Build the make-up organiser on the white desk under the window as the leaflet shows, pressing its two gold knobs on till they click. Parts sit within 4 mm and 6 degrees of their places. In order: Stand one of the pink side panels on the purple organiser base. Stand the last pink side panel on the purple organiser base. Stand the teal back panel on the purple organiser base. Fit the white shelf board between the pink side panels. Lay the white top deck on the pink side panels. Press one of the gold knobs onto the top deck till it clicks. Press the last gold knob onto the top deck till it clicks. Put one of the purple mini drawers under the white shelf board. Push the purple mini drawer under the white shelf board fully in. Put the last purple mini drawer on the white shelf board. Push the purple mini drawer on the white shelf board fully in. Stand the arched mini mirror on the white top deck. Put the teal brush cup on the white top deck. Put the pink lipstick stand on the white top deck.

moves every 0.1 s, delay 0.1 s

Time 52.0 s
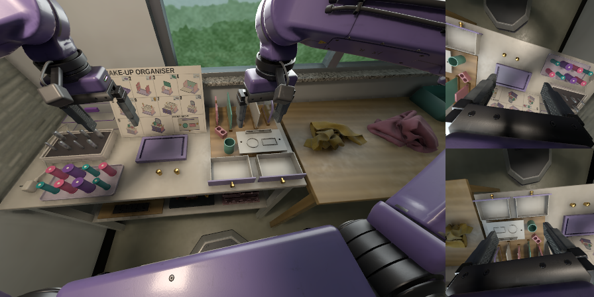C555 R524573322500600500401500483094e598527284 L431571318500600500401500483094e386529249 E490554

hold
R500498500 L500498500
R500493500e500494500 L500493500e500494500
R500486500e500486500 L500486500e500486500
R500479500e500479500 L500479500e500479500
R500474499e499475499 L500474499e501475500
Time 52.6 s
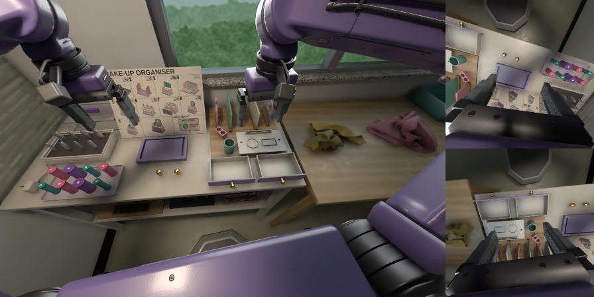C555 R524573322500600500401500483094e598526284 L431570318500600500401500483094e386528248 E490554

R500471500e499474499 L500471500e502474499
R500473500e499475499 L500473500e501474500
R500475500e500476500 L500475500e500476500
R500476500e500476500 L500476500e500476500
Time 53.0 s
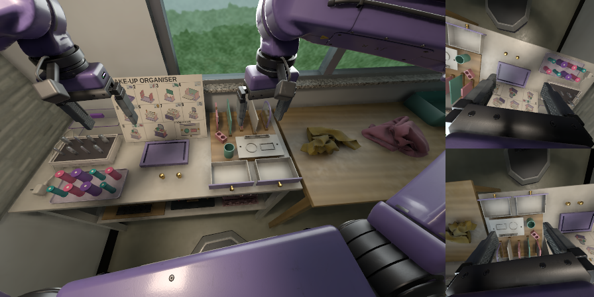C555 R524571323500600500401500483094e598526283 L431569318500600500401500483094e387528248 E490554

R500476500e500476500 L500476500e500476500
R500475500e500475500 L500476500e500475500
R500476499e500475500 L500476499e500475500
R500476499e500475500 L500476500e500475500
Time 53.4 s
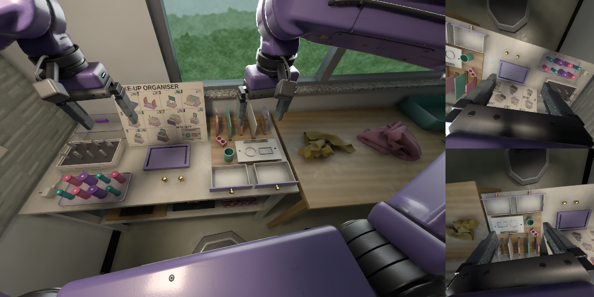C555 R524571322500600500401500483094e598526283 L431569318500600500401500483094e387528248 E490554

R500476500e500475500 L500475500e500476500
R500475500e500475500 L500475500e500476500
R500476500e500476500 L500476500e500476500
R500476500e500476500 L500476500e500476500
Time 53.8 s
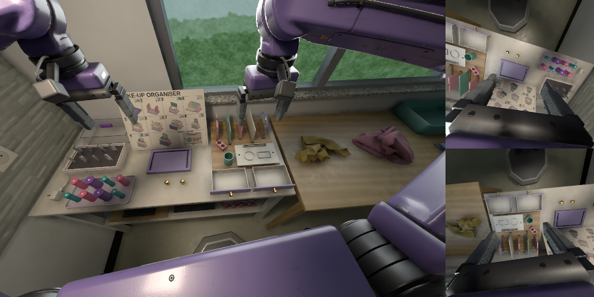C555 R524572322500600500401500483094e598526283 L431569318500600500401500483094e387528248 E490554

R500477500e501477501 L500478500e499477500
R500481500e501478502 L500481500e498478501
R500488500e502484502 L500488500e498484501
hold
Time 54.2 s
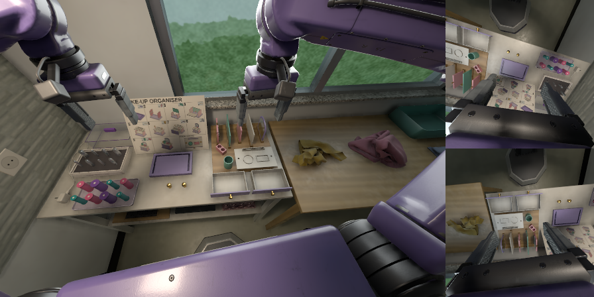C555 R524572322500600500401500483094e598526284 L431570318500600500401500483094e386528249 E490554

hold
hold
hold
hold
hold
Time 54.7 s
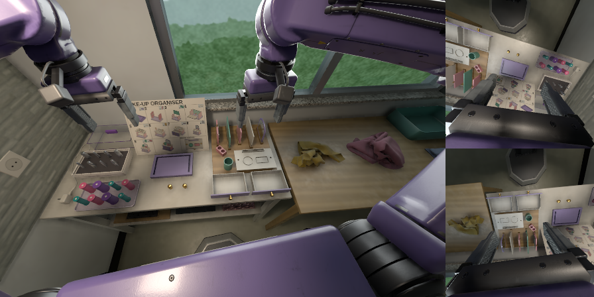C555 R524573322500600500401500483094e598527284 L431571318500600500401500483094e386529249 E490554

R500500500
R500502502e501505505
R500504504499499501500e503511510
R501506507499498502500e505517515
R502509510498498503500e507522517
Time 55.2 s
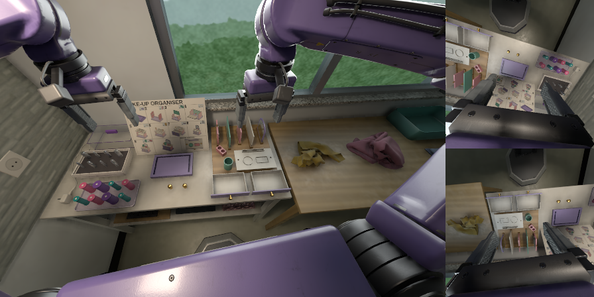C555 R524574323499600499402499482094e599528286 L431571318500600500401500483094e386529249 E490554

R503511513499499503500e508527519
R506513516499501503500e509533519
R509514518499502504500e511537518
R514517521499504504500e513541516
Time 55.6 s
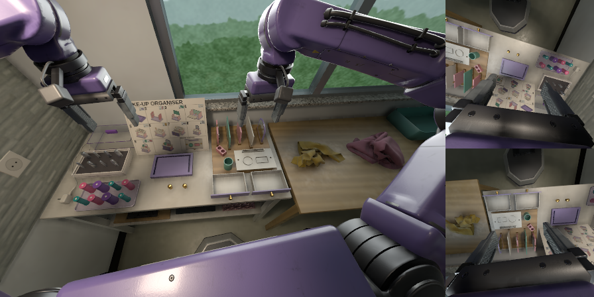C555 R526578328495600498402495482094e602537292 L431571318500600500401500483094e386528249 E490554

R519519524499506504500e514544513
R526522527499509504500e515545508
R532524528500511503500e517546502
R538526527500513501500e517542497
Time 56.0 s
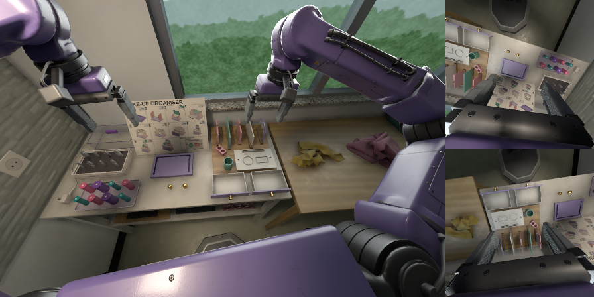C555 R533586337490599497401490490094e607553297 L431571318500600500401500483094e386529249 E490554

R542528525500514499500e516541494
R546528522500515498500e516536490
R548528519500515497500e516532487
R549526515500515495500e515524485
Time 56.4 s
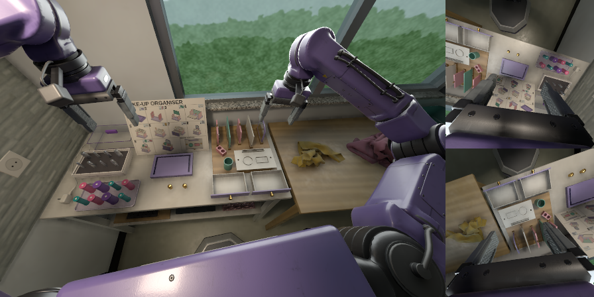C555 R549596346490599499401490508094e613569295 L431571318500600500401500483094e386529249 E490554

R547523511500514494500e513520485 L500500499e501501501
R542519508500513494500e511515485
R536515505500511495500e509512487
R528512503500508496500e506509491
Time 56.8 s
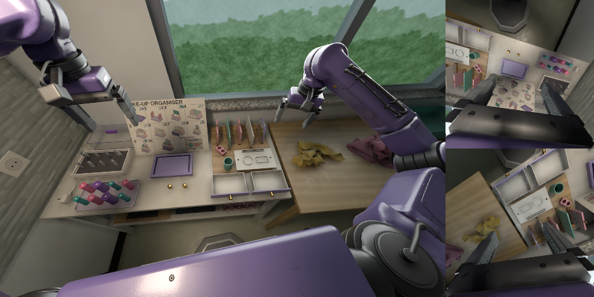C555 R566604350496600500403496525094e617576289 L431571318500600500401500483094e386529249 E490554

R520508502500505496500e504505494
R511504501e501503498
R504501500500501499500
hold
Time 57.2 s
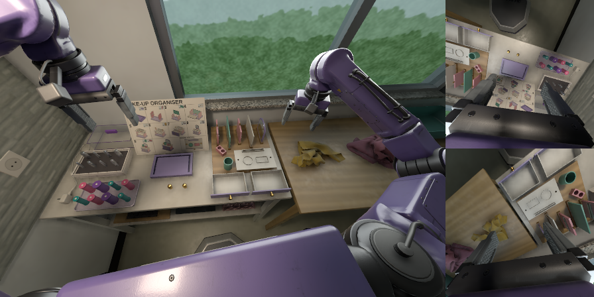C555 R573606350500600500405500531094e619578286 L431570318500600500401500483094e386529248 E490554

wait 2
R500500500
B500500503
B500500509
B500500517
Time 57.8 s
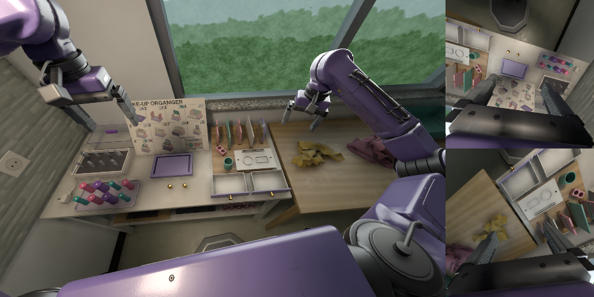C555 R573606350500600500405500532094e619579286 L431571318500600500401500483094e386529249 E490554

B500500525
B500500533
R498500500 B500500540
L499500499 B500500546
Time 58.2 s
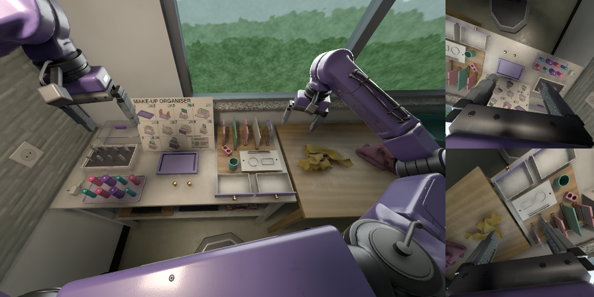C555 R572607350500600500405500532094e619579286 L431571318500600500401500483094e386529249 E490554

B500500551
B500500557
R499499500 B500500563
B500500569
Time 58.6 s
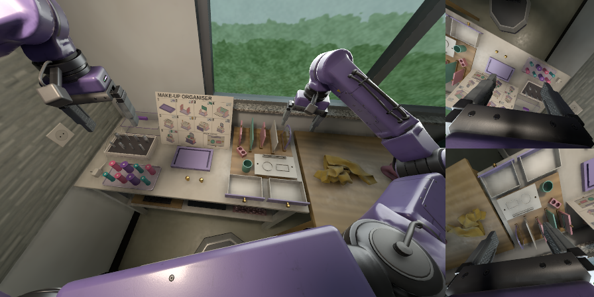C555 R572607350500600500405500532094e619579286 L431571318500600500401500483094e386529248 E490554

B500500573
L499500499 B500500577
B500500580
B500500583
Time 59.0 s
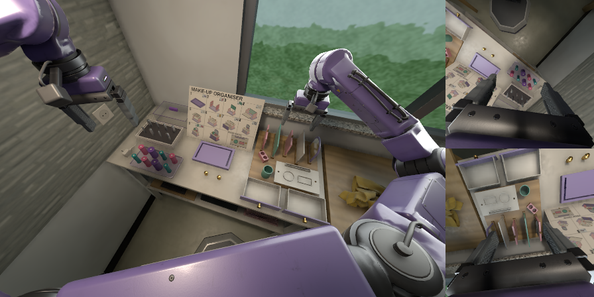C555 R572607351500600500405500532094e619579287 L431571318500600500401500483094e386529248 E490554

B500500585
B500500587
R499500500 B500500588
B500500588
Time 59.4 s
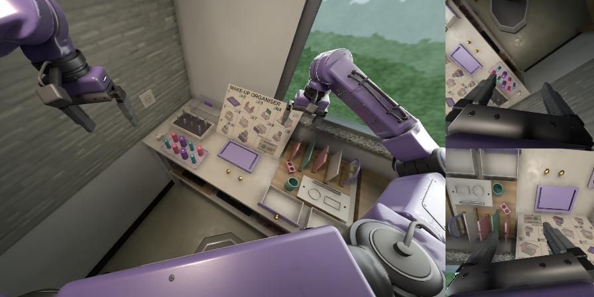C555 R572606351500600500405500532094e619579287 L431571318500600500401500483094e386529248 E490554

B500500587
B500500586
B500500585
B500500583
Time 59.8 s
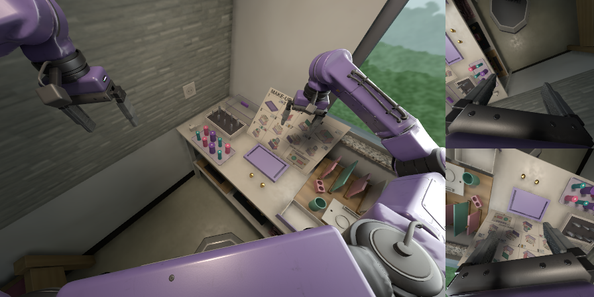C555 R572607351500600500405500532094e619579287 L431571318500600500401500483094e386529248 E490554

B500500579
B500500575
B500500571
B500500567
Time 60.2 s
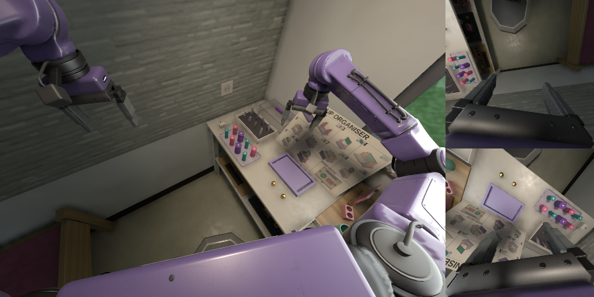C555 R572607351500600500405500532094e619579287 L431571318500600500401500483094e386529248 E490554

R501499499 B500500562
B500500556
B500500550
R501500500 B500500543
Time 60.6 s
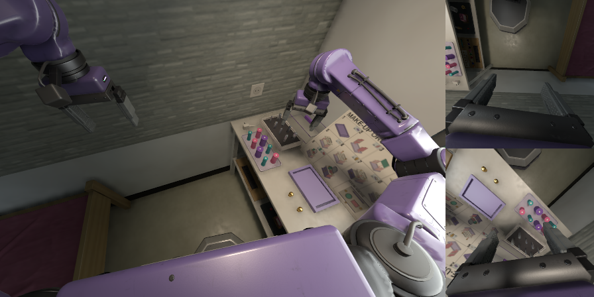C555 R572606350500600500405500532094e619579287 L431571318500600500401500483094e386529248 E490554

L501499501 B500500536
B500500529
R501500500 B500500522
R501500499 L501500500 B500500515
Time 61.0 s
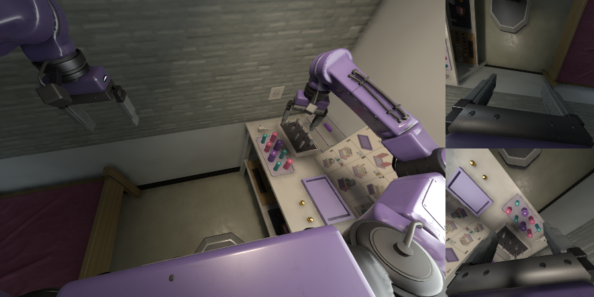C555 R572606351500600500405500532094e619579287 L431570318500600500401500483094e386529248 E490554

R502500499 L501500500 B500500507
B505500502
B517500500
B532500500
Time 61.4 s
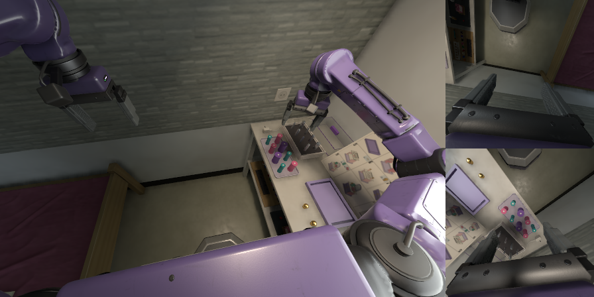C554 R573606351500600500405500532094e620579287 L431570318500600500401500483094e386529249 E490554

B545500500
B555500500
B561500500
B561500500
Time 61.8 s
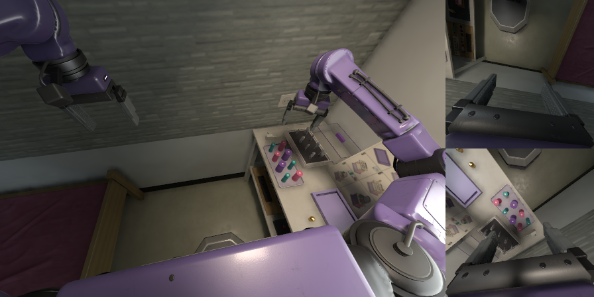C555 R573606350500600500405500532094e620579287 L431570318500600500401500483094e386529249 E490554

B557500500
B548500500
B537500501
B522500501
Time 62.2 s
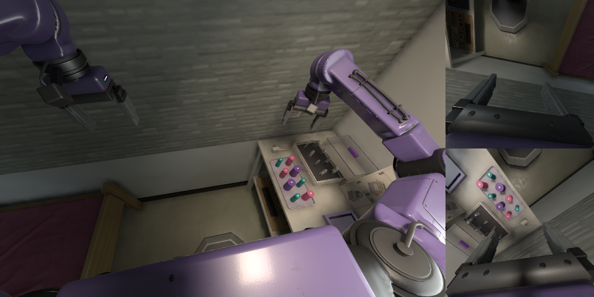C555 R573607350500600499405500532094e620579285 L431571318500600500401500483094e386528248 E490554

B508500499
B500500493
B499500484
B499500474
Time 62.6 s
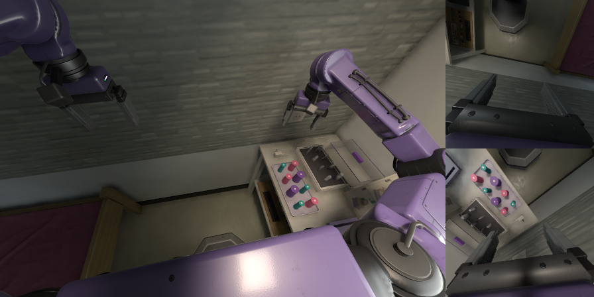C555 R573607350500600499405500532094e620579286 L431571318500600500401500483094e386528248 E490554

R501502502 L501501504 B500500464
B500500456
R502500500 B501500448
L502499498 B500500441
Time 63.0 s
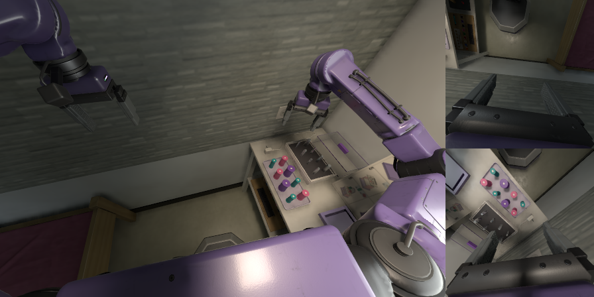C555 R573607350500600500405500532094e620579286 L432571318500600500401500483094e386528248 E490554

B500500434
R501500499 B500500428
B500500423
B500500420
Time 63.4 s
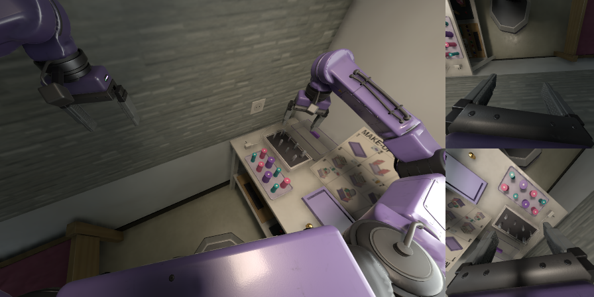C555 R573606350500600500405500532094e620579286 L432570318500600500401500483094e386528249 E490554

L501500500 B500500417
B500500416
B500500415
B500500415
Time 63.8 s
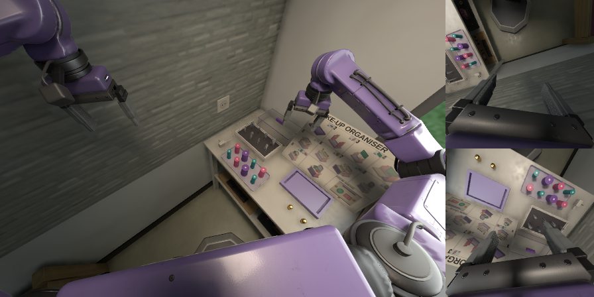C555 R573606350500600500405500532094e620579286 L432571318500600500401500483094e386528249 E490554

B500500417
B500500420
B500500424
B500500429
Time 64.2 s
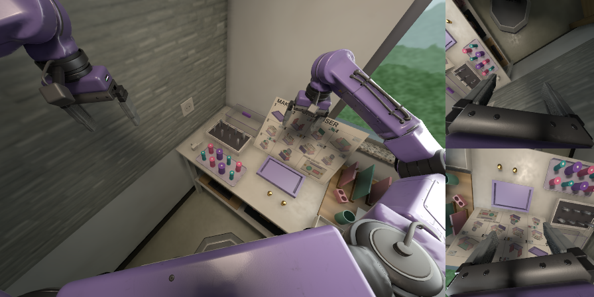C555 R573607350500600500405500532094e620579286 L432571318500600500401500483094e386528249 E490554

B500500435
B500500442
B500500449
R499500500 L498500500 B500500457
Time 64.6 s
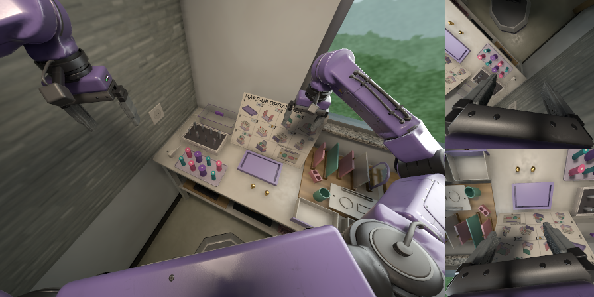C555 R573607350500600500405500532094e620579286 L432571318500600500401500483094e386528249 E490554

B500500466
R498500500 L498500499 B500500476
B500500485
R498499500
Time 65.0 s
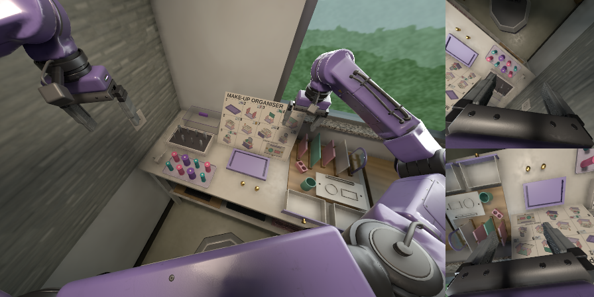C555 R573607350500600500405500532094e619579286 L431571318500600500401500483094e386528249 E490554

hold
hold
hold
R500500500
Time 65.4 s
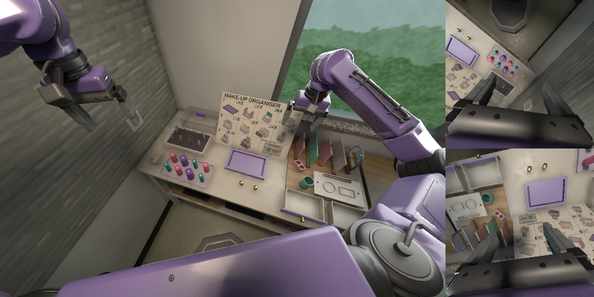C555 R573606350500600500405500532094e620579286 L432571318500600500401500483094e386528249 E490554

hold
hold
E497500
E481500
E457500
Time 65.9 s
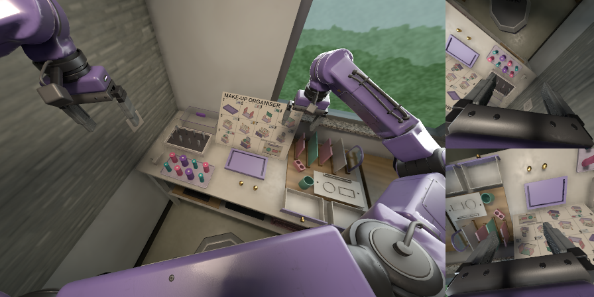C555 R572606351500600500405500531094e619579287 L431571318500600500402500482094e386528248 E489554

E439501
E441501
hold
hold
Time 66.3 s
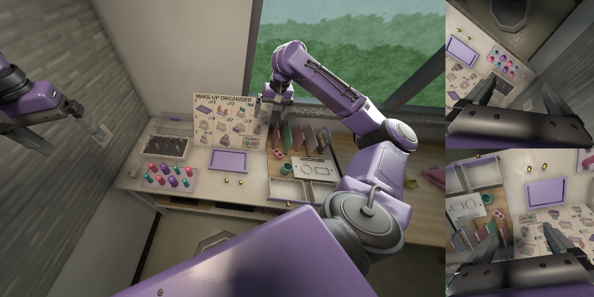C555 R544606364500600500400500509094e604579312 L414571301500600500408500461094e385528223 E477554

hold
hold
hold
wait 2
R504503504500500500460
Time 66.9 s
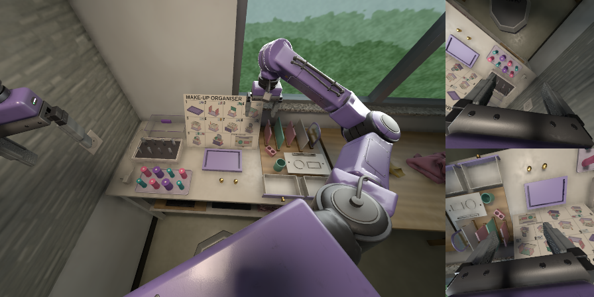C555 R538606366500600500400500505094e601579316 L411570297500600500409500458094e386528218 E474554

R508507509500500500460e504498497
R517515518500500500460
R525522527500500500476
R533529534500501500500
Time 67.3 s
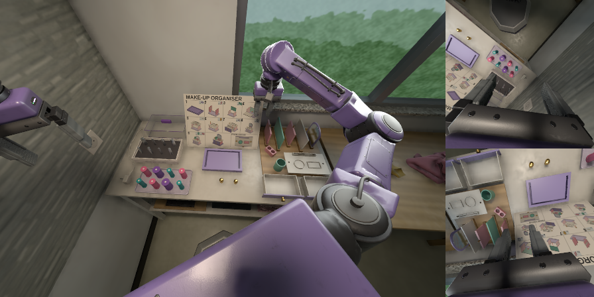C555 R542610370500600500400500505030e602578316 L411570297500600500409500457094e386528218 E474554

R537532539
R540534541
R539535541
R537539538
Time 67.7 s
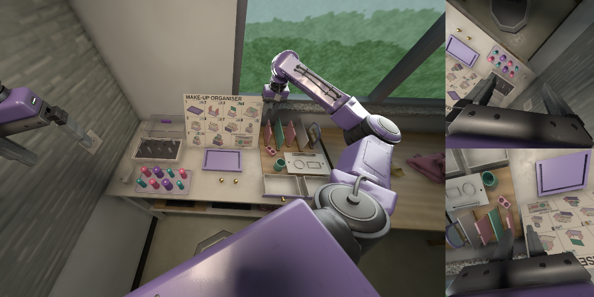C555 R556621384499600499400500506030e602581315 L411570297500600500409500457094e386528218 E474554

R532544534
R523548524
R513548514
R505538506
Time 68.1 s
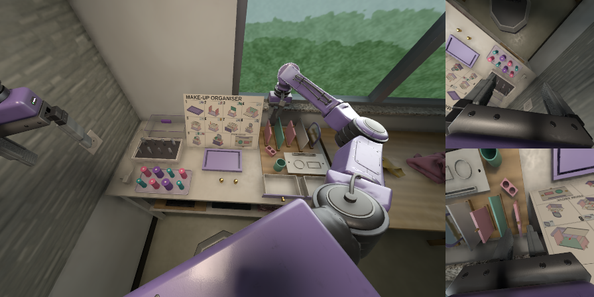C555 R567638395499600499400500506030e599584317 L411570297500600500409500458094e386528218 E474554

R501525502
R499512500
R500506499501501500500
hold
